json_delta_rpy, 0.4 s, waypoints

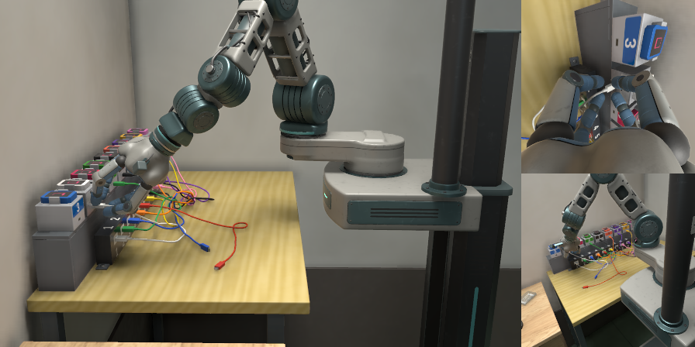R 621 240 133, 71 2 -71, 51 -70 50, 25, tips 0 -23 157, 21 0 157, 0 21 157, -22 0 157. Base. Camera 266 1257 479, 5 -96 -27, -100 -5 0

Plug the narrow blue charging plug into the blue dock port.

{"arm": {"position": {"x": -2.4, "y": -0.2, "z": 1.9}, "thumb": {"thumb_x": 0.0, "thumb_y": 0.3, "thumb_z": 0.1}, "index": {"index_x": 1.5, "index_y": 0.0, "index_z": 0.5}, "middle": {"middle_x": 0.0, "middle_y": 0.8, "middle_z": 0.1}, "ring": {"ring_x": -1.8, "ring_y": 0.0, "ring_z": 0.6}}, "base": {"forward": -0.1, "left": 0.0, "turn_left": 0.0}}
